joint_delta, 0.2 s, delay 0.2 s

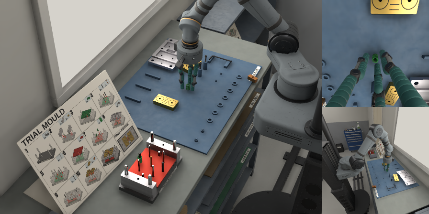R joints 52 -67 35 116 -9 33 56, 484 -36 32, 0 0 -100, 76 65 0, 33. Torso joints 783. Base. Camera -127 1411 1331, 34 -66 -67, -89 -45 -1

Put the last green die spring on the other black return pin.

R501500504501502494501467
